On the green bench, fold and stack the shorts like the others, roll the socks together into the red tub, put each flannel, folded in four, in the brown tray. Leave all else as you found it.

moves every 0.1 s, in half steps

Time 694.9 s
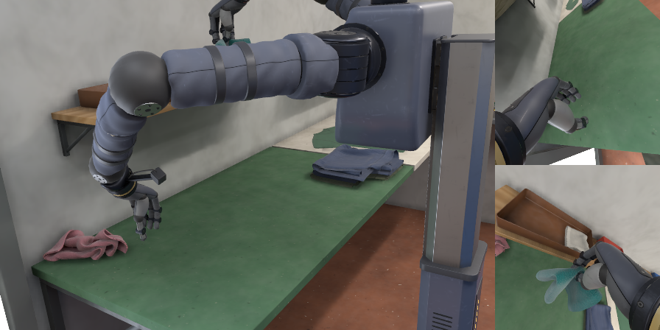C519 R482526576494600507432491573001t506542622i522554625m505563627r487555623l472553609e557494612 L437624497500600500477500403042t515482624i521425626m504424625r488424622l473422609e463529422

L498502498 B500500536
B500500552
R498500491 L497504493 B500500562
R498500491 B500500566
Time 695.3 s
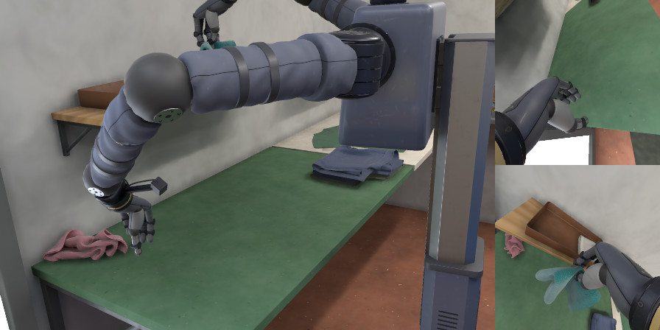C519 R471526561494600506423491563002t506542622i522555625m505563627r487555623l472553609e541494607 L438624477500600500491500400042t515482624i521424626m504424625r488424622l473422609e474529406

L503502497 B500500564
B500500557
R503502505t514539476 L501500504 B500500544
B500500527
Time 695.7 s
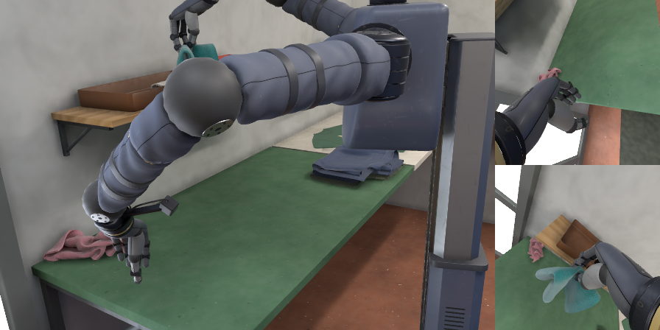C519 R462526540493600505413491549002t507542622i522555625m505563627r487555622l472553609e522494598 L443624452500600500508500400042t515482624i521425626m504424625r488424622l473422609e490529389

hold
R501504506 L499502506
hold
R501502504
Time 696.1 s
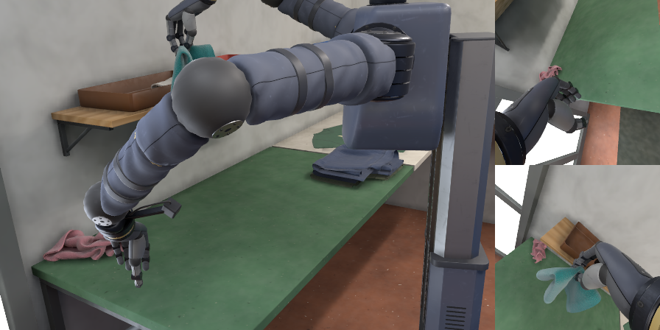C519 R461526539493600505413491548002t507542622i522555625m505563627r487555622l472553609e520494597 L443624450500600500509500400042t515482624i521424626m504424625r488424622l473422609e492529387

hold
hold
hold
hold
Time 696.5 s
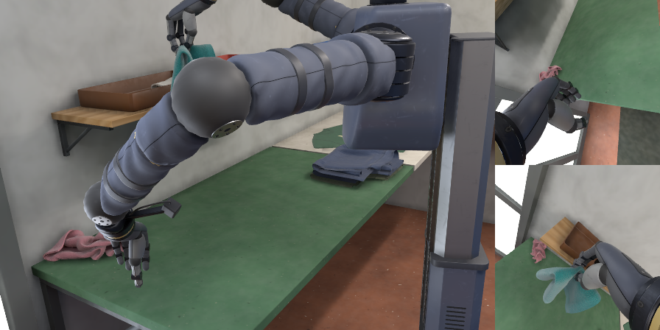C519 R461526539493600505413491548002t507542622i522555625m505563627r487555622l472553609e520494597 L443624450500600500509500400042t515482624i521424626m504424625r488424622l473422609e491529388

hold
hold
hold
hold
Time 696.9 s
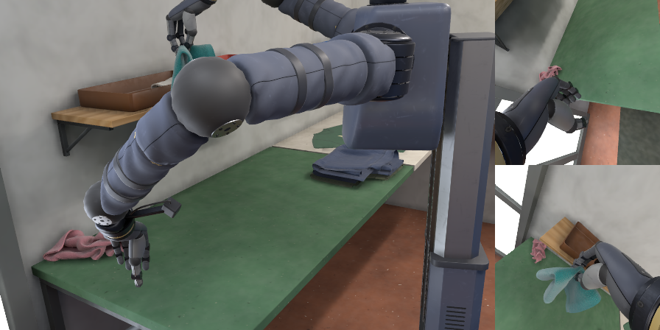C519 R461526539493600505413491548002t507542622i522555625m505563627r487555622l472553609e520494597 L443624451500600500509500400042t515482624i521424626m504424625r488424622l473422609e491529388

R494504509
R485504519500502500500
R482506525
R482506525500502502500
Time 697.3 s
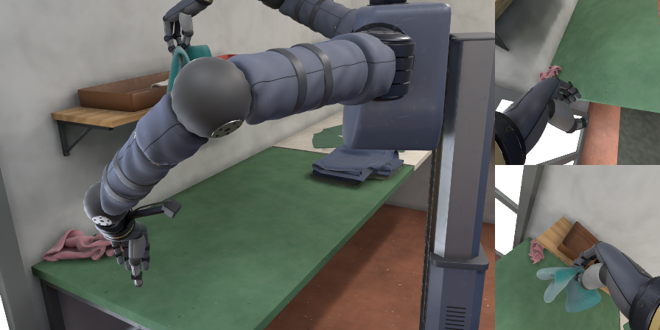C519 R458527543493600505413491549002t507542622i522555625m505563627r487555622l472553609e520495599 L443624450500600500509500400042t515482624i521424626m504424625r488424622l473422609e492529388

R483506523502504502500
R481506520
R481506520500502502500
R479506522500502502500
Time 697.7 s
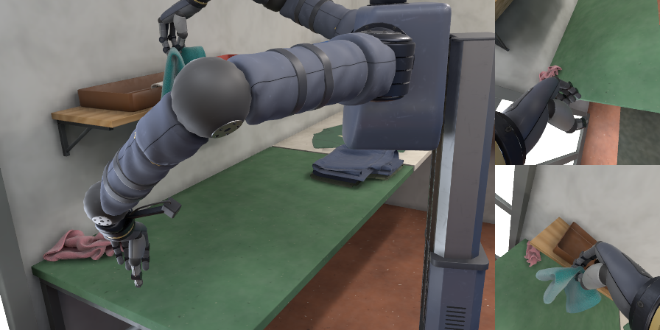C519 R454528547492600505414490551002t507542622i522555625m505563627r487555622l472553609e521497600 L443624450500600500509500400042t515482624i521424626m504424625r488424622l473422609e492529388

R478508526500504500500
R476510525500504500500
R474510523502504502500
R473510521
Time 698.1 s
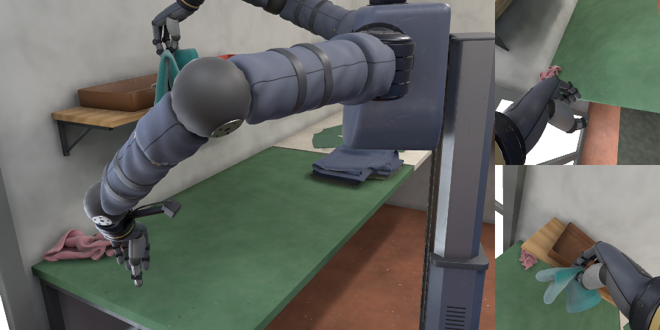C519 R448529552491599506416490553002t507542622i522555625m505563628r487555622l472553609e521499601 L443624451500600500509500400042t515482624i521424626m504424625r488424622l473422609e492529388

R473510521500502502500
R471512520500502502500e498500498
R469512522502502502500
R469512522
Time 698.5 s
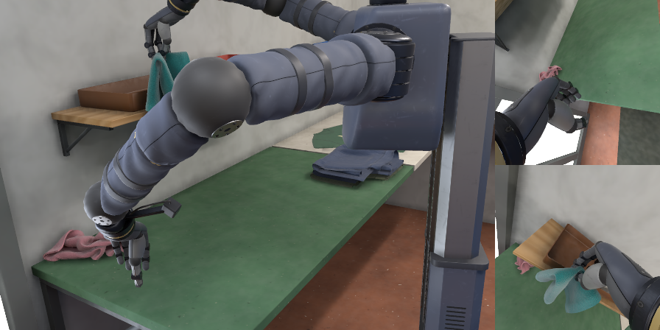C519 R442531557491599506416489554002t507542622i522555625m505563628r487555622l472553609e520500601 L443624451500600500509500400042t515482624i521424626m504424625r488424622l473422609e492529388

R467516521502500502500
R466518523
R466518523502502502500
R466518523
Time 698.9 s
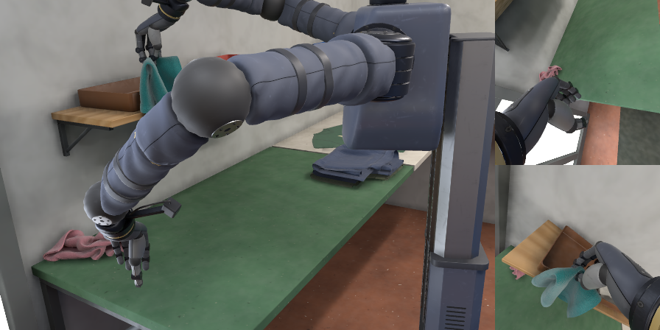C519 R434535562490599507417487554002t507542622i522555625m505563628r487555622l472553609e518503601 L443624450500600500509500400042t515482624i521424626m504424625r488424622l473422609e492529387

R466518523502500502500
R466520525501500504500
R466520523e493504494
R466520523502502502500
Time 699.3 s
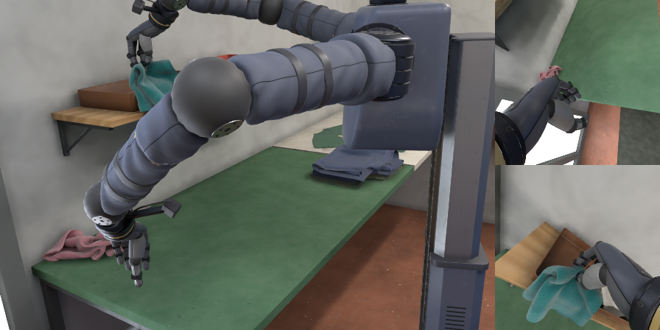C519 R427539567488599508417486554002t507542622i522555625m505563628r487555622l472553609e516506600 L443624450500600500509500400042t515482624i521424626m504424625r488424622l473422609e492529387

R467520521502500502500
R469522522502500502500
R469520522501500504500
R470520522503500505500
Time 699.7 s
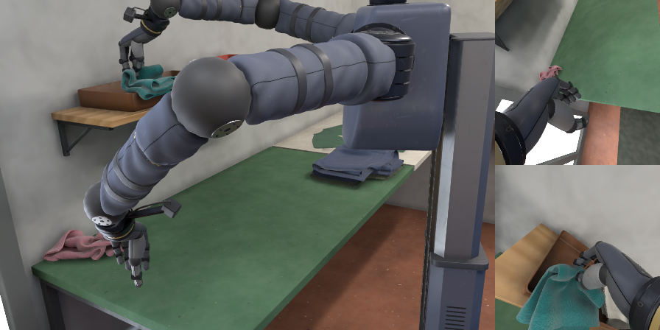C519 R419542571486599509418484554002t507542622i522555625m505563628r487555623l472553609e514509598 L443624450500600500509500400042t515482624i521424626m504424625r488424622l473422609e492529388

R471520520
R471520518502500502500
R473520519501500504500
R473522519
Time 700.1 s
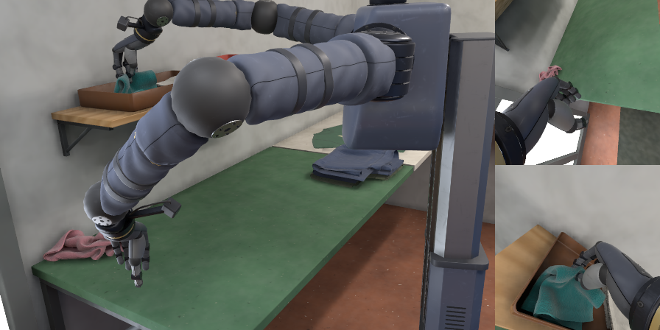C519 R413547576485598510418482554002t507542622i522555625m505563628r487555623l472553609e512512597 L443624450500600500509500400042t515482624i521424626m504424625r488424622l473422609e492529388

R476520517502500502500
R478520516503500503500
R478518516e490500488
R478518516501502504500
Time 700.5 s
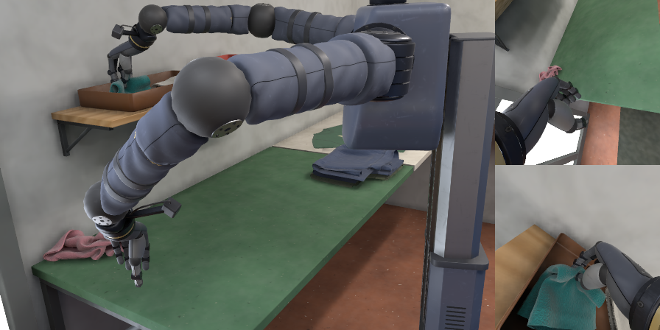C519 R408550579484598511418480554002t507542622i522555625m505563628r487555623l472553609e510514595 L443624450500600500509500400042t515482624i521424626m504424625r488424622l473422609e492529388

R479516514
R479518514502500502500
R479516514
R480516514502500502500
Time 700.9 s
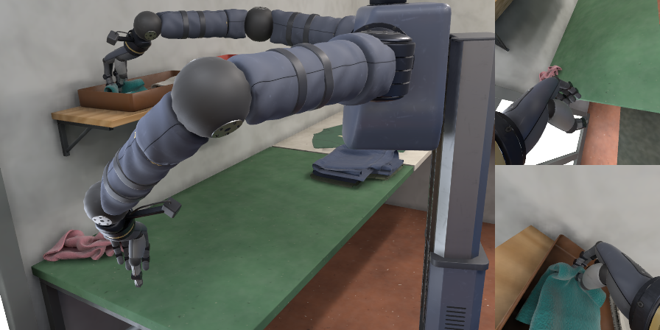C519 R403553582482598512418479554002t507542622i522555625m505563628r487555623l472553609e508517592 L443624450500600500509500400042t515482624i521424626m504424625r488424622l473422609e492529388

R480516514
R483516513502500502500
R490510508
hold
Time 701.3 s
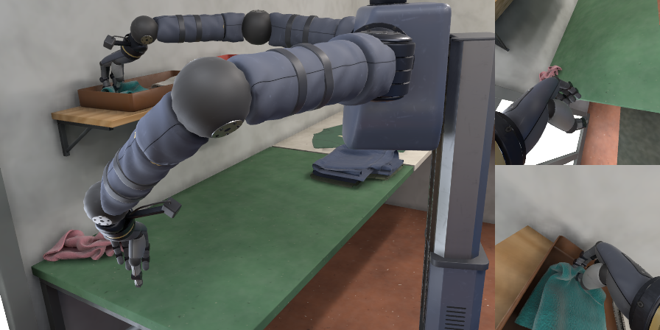C519 R400555584481597513419477554001t507543622i522555625m505563628r487555623l472553609e507519590 L443624450500600500509500400042t515482624i521424626m504424625r488424622l473422609e492529388

hold
hold
R500510500497500495500
R501516496494500492500
R504518493495500495500
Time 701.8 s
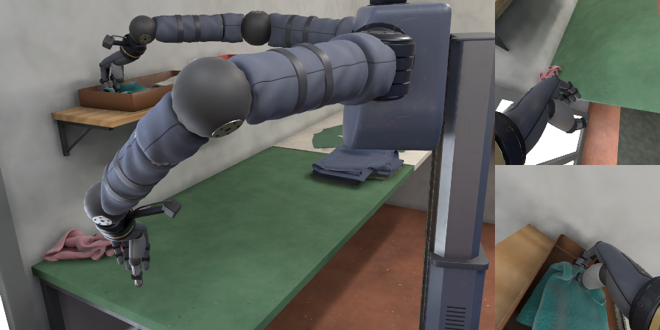C519 R401557584484598510418481554001t507543622i522555625m505563628r487555623l472553609e506519589 L443624450500600500509500400042t515482624i521424626m504424625r488424622l473422609e492529388

R503516495497500497500t514538477
R503512497498500498500t512529485i497483492m499483493r501494497l500502500
R500508498t509509497i498495497m499491496r501501498l500506500
R498506500t509493502i500503500m499496497r501505499
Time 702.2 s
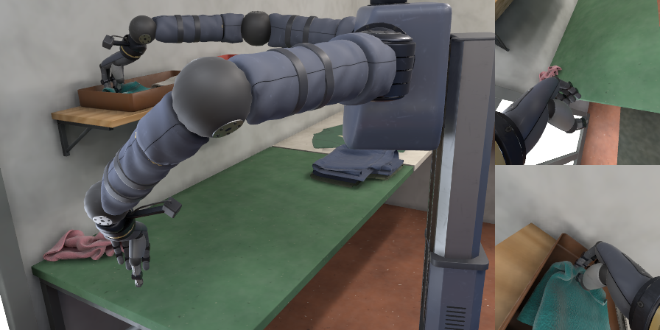C519 R401557583485598509418483554003t506541622i520557625m503563628r487557622l472556609e506519589 L443624450500600500509500400042t515482624i521424626m504424625r488424622l473422609e491529388

R497504503t510491502i502504500m501496497r501505499l500507500
R498502502t512488502i501507500m501499497r500507500l500508500
R498502502t511490502m501499498l500506500
R498502500t509488502i500507500m500504499r500505500l500506500
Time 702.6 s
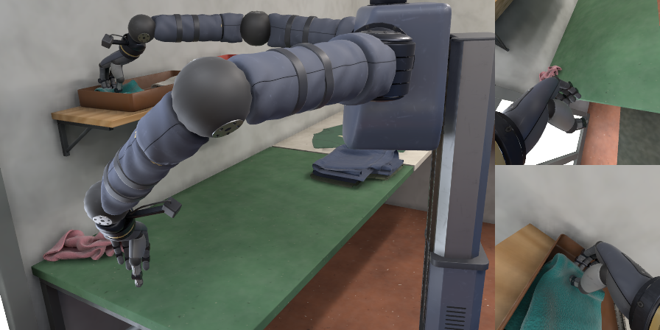C519 R401556584486599509418483554016t517531624i522564625m504562625r487564622l472565609e506519588 L443624451500600500509500400042t515482624i521424626m504424625r488424622l473422609e491529388

R498500500t505488501m500505499r500504500l500505500
R498500500t503488500i499504500m500506500r500504500l500505500
R498500502t501488500i499502500m500505501r500504500l500505500
R498500502t499489500i500503500m500504501r500504500l500505500
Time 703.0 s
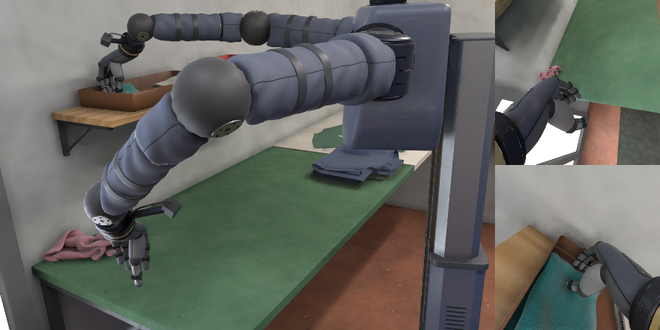C519 R400556584486599509418483554033t520520624i521569625m504569625r487569622l472571609e506519588 L443624450500600500509500400042t515482624i521424626m504424625r488424622l473422609e492529388

R498498502t498492501
Rt497495500
Rt496498500m500501500
Rt496501500
Rt497502501
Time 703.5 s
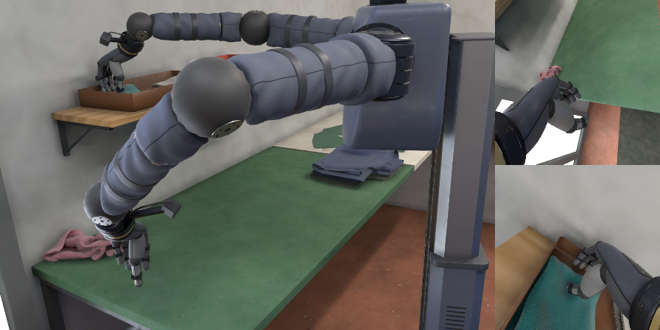C519 R400555584486599509418483554039t516516624i521571625m504571625r487571622l472574609e505519587 L443624450500600500509500400042t515482624i521424626m504424625r488424622l473422609e492529388

Rt498503501
Rt498504500
Rt499504500
R502504502t499504500
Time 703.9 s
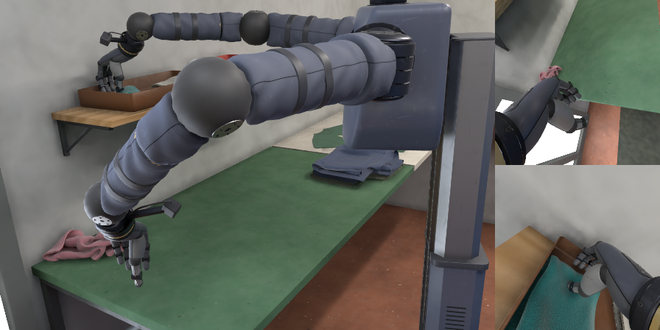C519 R400555584486599509418483554036t514520625i521571625m504571625r487571622l472574609e505519587 L443624450500600500509500400042t515482624i521424626m504424625r488424622l473422609e492529388

Rt500504500
hold
hold
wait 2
R500490500r500501500
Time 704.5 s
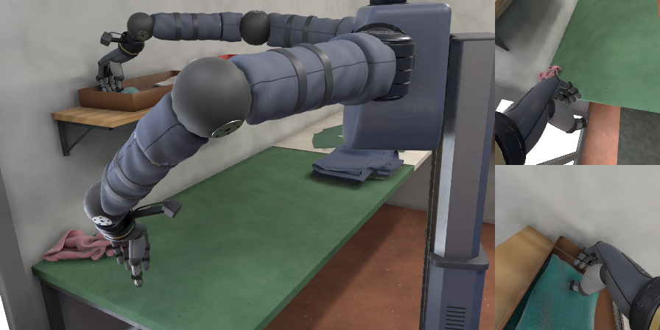C519 R400555584486599509418483554033t514523625i521571625m504571625r487571622l472574609e506519588 L443624450500600500509500400042t515482624i521424626m504424625r488424622l473422609e492529388

R500478500t500500499i500501500m500501500l500501500
R500470500r500501500
R500468498502500500500t500498500m500501500r500501500l500501500
R505464497l500501500
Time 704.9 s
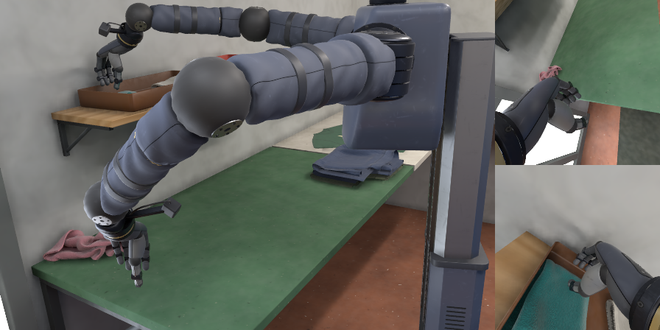C519 R400548584485598510418482554035t514522624i521572625m504572625r487573622l472574609e505516586 L443624450500600500509500400042t515482624i521424626m504424625r488424622l473422609e491529388

R511460498t500498500i500501500m500501500r500501500l500501500e504468499
R517460498
R523464497m500501500r500501500l500501500
R528470496500496500500
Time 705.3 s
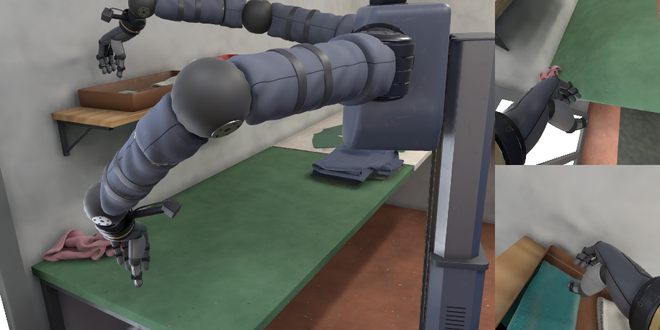C519 R403541583485598510418482554037t514521624i521573625m504573625r487573622l472575609e507511588 L443624450500600500509500400042t515482624i521424626m504424625r488424622l473422609e492529388

R529472498500494500500t501499500i500501500
R533476497498494500500
R538478496498494500500
R540480497500494500500
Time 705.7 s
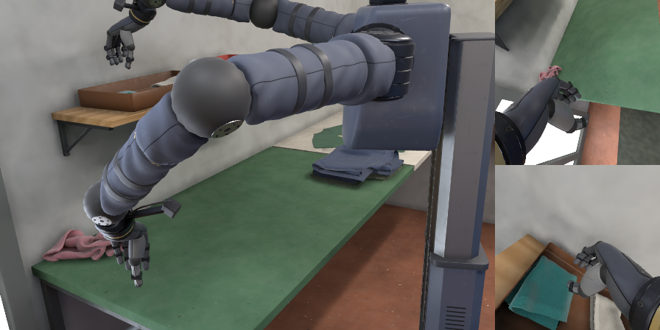C519 R411534582484598509415482550038t515520624i521574625m504573625r487574622l472576609e512508595 L443624450500600500509500400042t515482624i521424626m504424625r488424622l473422609e492529388

R541484499500494498500m500501500r500501500l500501500
R541490499500494498500e530486531
R539492499500494500500e528484529
R539496499
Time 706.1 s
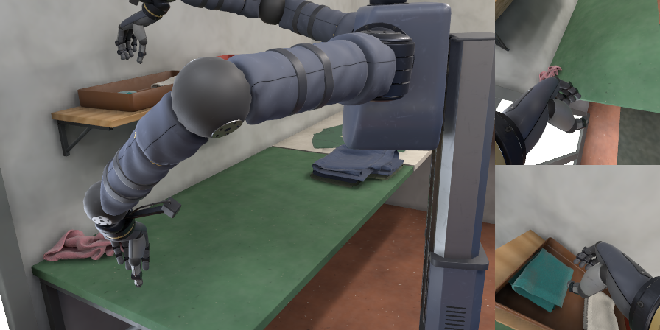C519 R419532582484598509413482547039t515520624i521574625m504574625r487575622l472577609e519506603 L443624450500600500509500400042t515482624i521424626m504424625r488424622l473422609e492529388

R537500500498496500500
R523500499
hold
R500502498500500498500
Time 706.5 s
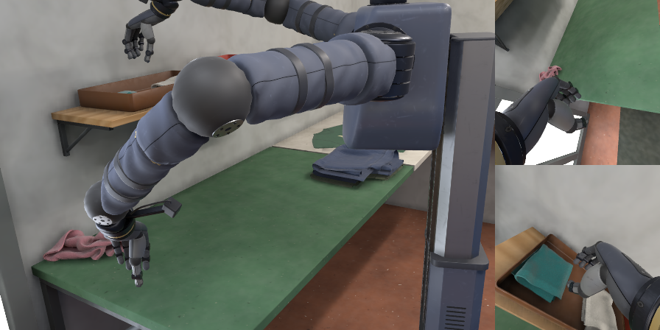C519 R423531582484598508413482546039t515520624i521574625m504574625r487575622l472577609e522506606 L443624451500600500509500400042t515482624i521424626m504424625r488424622l473422609e492529388

hold
R504502499t500499500
R531502499500494498500 L500496500500492500500
R562500496498488498500 L502488500500484500500e514488485
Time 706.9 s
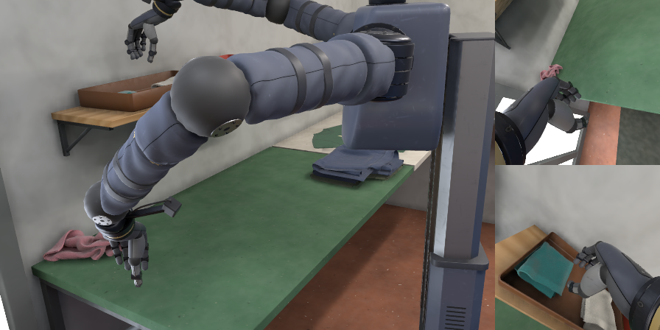C519 R427531581485599508411483543039t515520624i521574625m504574625r487575622l472577609e523506608 L443623450500600500513500401042t515482624i521424626m504424625r488424622l473422609e492529387

R579500493498486498500 L502482502500480500500e516486483
R582500492499486496500i500501500 L502482502500480500500e516488483
R581502487499484494500 L500482500500478500500e518486482
R580502483499482494500m500501500r500501500l500501500 L498482500500476500500e516482485
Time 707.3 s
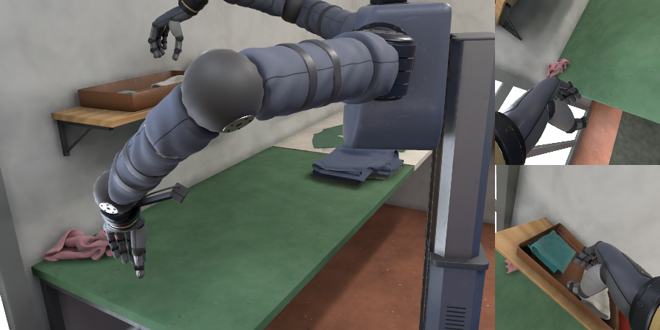C519 R443531580486599506407485534040t515519624i521574625m504574625r487575622l472577609e534507617 L443619451500600500527500404042t515482624i521424626m504424625r488424622l473422609e495527384

R580502481497480493500 L498480502500474500500e515478487
R576502482497480493500 L500478502500476500500e515478487
R548502488 L502486502500484500500e513496489
R517502496 Le513516487
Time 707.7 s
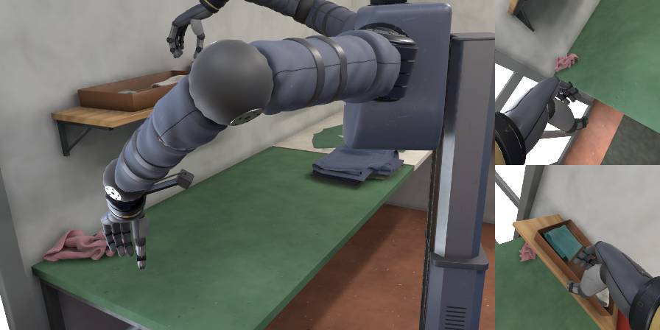C519 R458531576489599504403488523040t515519624i522575625m504575625r487576622l472577609e543508623 L443614451500600500542500409042t515482624i521424626m504424625r488424622l473422609e498524381

Le516528483
Le516530483
R498502498e498498500 Le518532485
Re500492498 Le517532487
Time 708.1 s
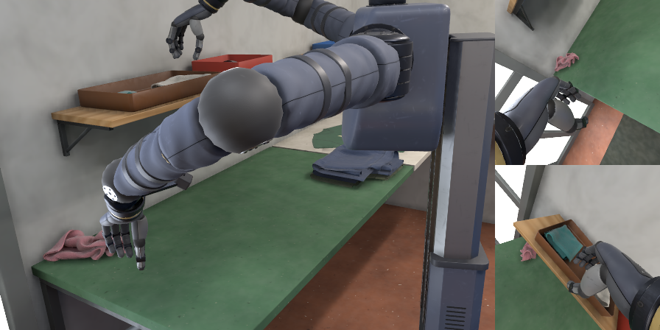C519 R457531575490599503403489523040t515519624i522575625m504575625r487576622l472577609e543508623 L443615451500600500542500409042t515482624i521424626m504424625r488424622l473422609e501532379

Le514530491
Le514530491
Le514532493
R498504500 Le514528493
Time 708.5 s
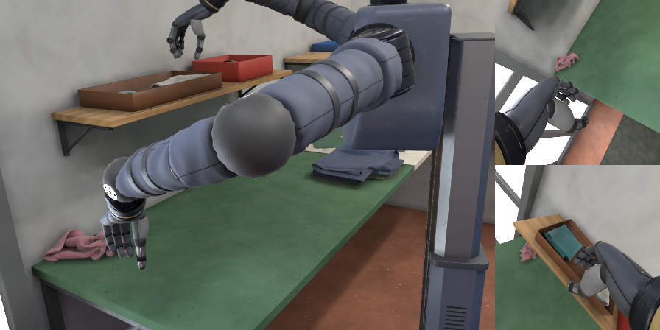C519 R457531576490599503403489523040t515519624i522575625m504575625r487576622l472577609e543508623 L443615451500600500542500409042t515482624i521424626m504424625r488424622l473422609e504539377

Le513528495
Le513528495
Le513528497
Le513532499
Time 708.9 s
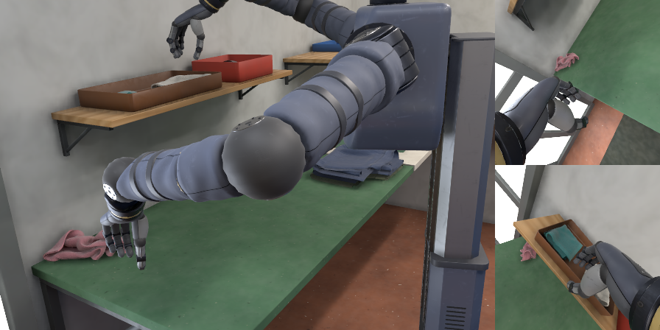C519 R457531576490599503403489523040t515519624i522575625m504575625r487576622l472577609e543508623 L443615451500600500542500409042t515482624i521424626m504424625r488424622l473422609e506545376

Le513530499
Le512532501
Le512530501
Le512530503
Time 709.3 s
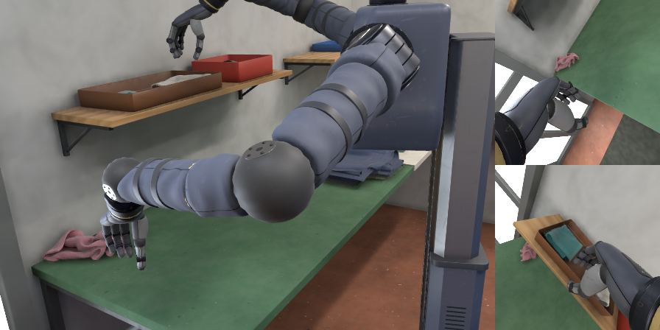C519 R457531576490599503403489523040t515519624i522575625m504575625r487576622l472577609e543508623 L443615451500600500542500409042t515482624i521424626m504424625r488424622l473422609e509553376

Le513536505
Le515540507
Le514542509
Le513542513
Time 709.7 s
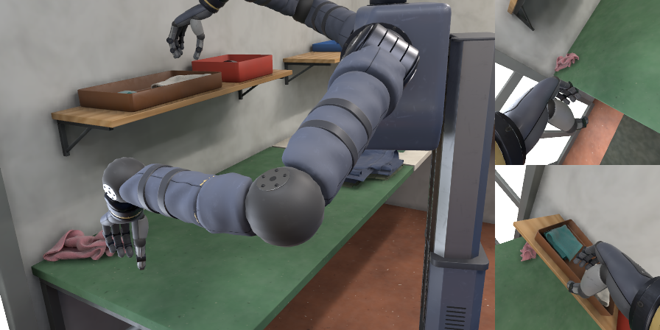C519 R457531576490599503403489523040t515519624i522575625m504575625r487576622l472577609e543508623 L443615451500600500542500409042t515482624i521424626m504424625r488424622l473422609e512561378

Rt500499500 L500502502e513546517
R516502493500494498500 L500494502500492500500e512530509
R543502481499484496500 L500482502500480500500e509506498
R558506470499476496500 L499472504500472500500
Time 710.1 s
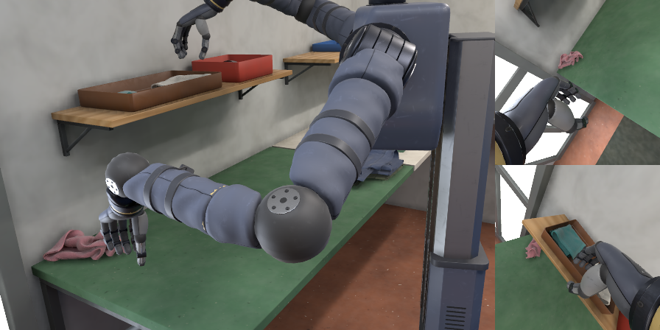C519 R461531574491600503402491518041t515519624i522575625m504575625r487576622l472577609e546508624 L443613451500600500548500412042t515482624i521424626m504424625r488424622l473422609e514568380

R557514466499470496500 L501468506500470500500
R547530463499468494500 L499468512500474502500e505528515
R537546463500466492500 L496468518500474502500e514598565
R529562463499468494500 L497474516500474500500e516632604
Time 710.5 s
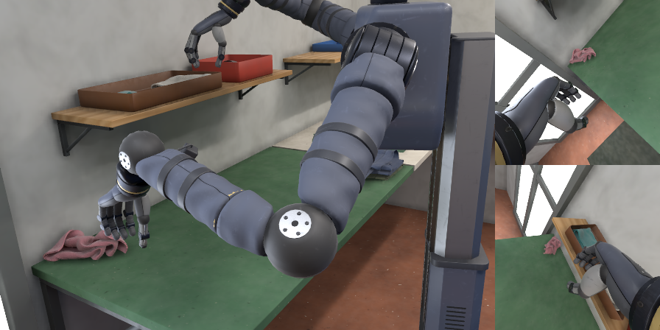C519 R473538565495600501400495491041t515519624i521575625m504575625r487576622l472577609e550511627 L442605454499600501567501426042t515482624i521424626m504424625r488424622l473422609e516576385

R524570466499470494500 L497476514498474498500e508616619
R520570467501472494500 L500476516498476498500e497584616
R514570466501474496500 L502476519498478500500e490558608
R508570465499476496500 L500478516498480500500e486542599
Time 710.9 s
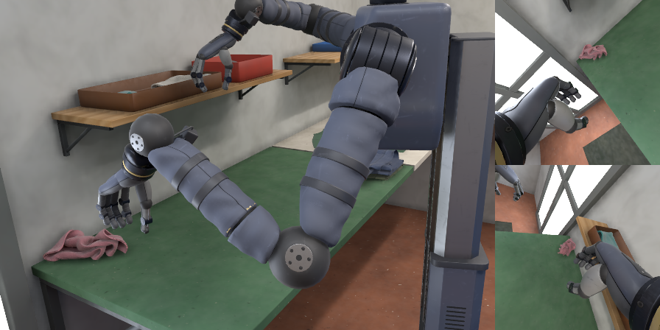C519 R477553558499600501404499472041t515519624i521575625m504575625r487576622l472577609e550517628 L442599457500600501579500439042t515482624i521424626m504424625r488424622l473422609e518596409

R504568466499478496500 L498478516498482500500e483528593
R501550476500484498500 L499484514498486500500e485514566
R500524490 Le489504532
R500506498
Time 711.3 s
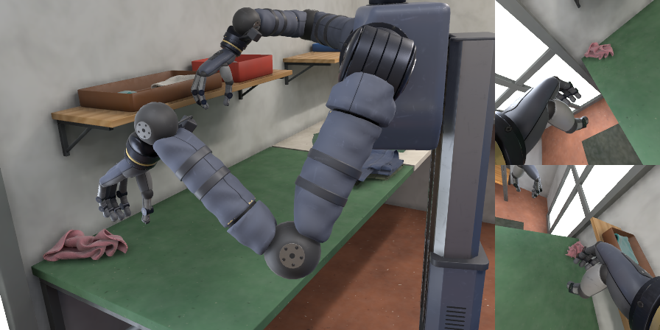C519 R477561554500600501407500463041t515519624i522575625m504575625r487576622l472577609e547520627 L442596459500600500584500446042t515482624i521424626m504424625r488424622l473422609e516601422

hold
hold
hold
hold
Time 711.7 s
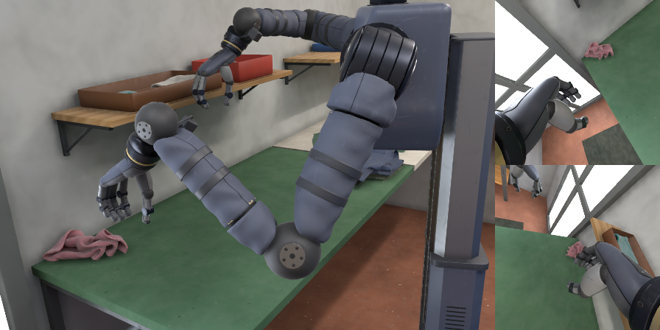C519 R477561554500600501407500463041t515519624i521575625m504575625r487576622l472577609e547521627 L442596459500600500584500446042t515482624i521424626m504424625r488424622l473422609e516601422

R498502500
hold
hold
hold
B500500495
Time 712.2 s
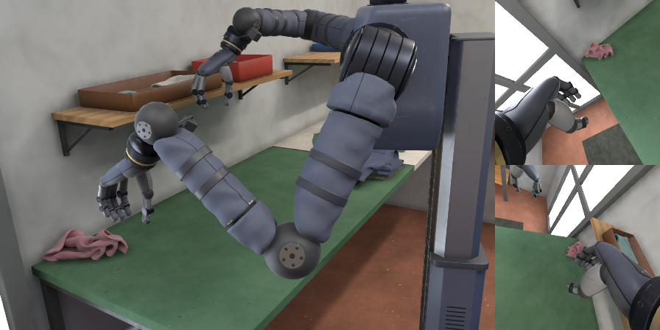C519 R477561553500600501407500463041t515519624i522575625m504575625r487576622l472577609e547520627 L442596459500600500584500445042t515482624i521424626m504424625r488424622l473422609e516601422

B500500484
B500500468
R503502505 L501502504 B500500452
L501500506 B500500440
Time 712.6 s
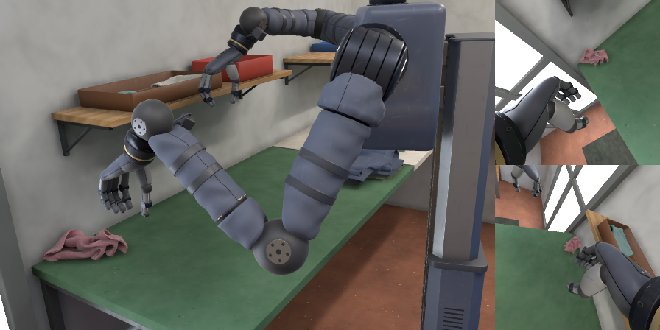C519 R482561562500600501404500471041t515519624i522575625m504575625r487576622l472577609e559520630 L439596471500600500579500439042t515482624i521424626m504424625r488424622l473422609e511601428

R503502505 B500500432
B500500429
L500502500 B500500429
R500502498 B500500433
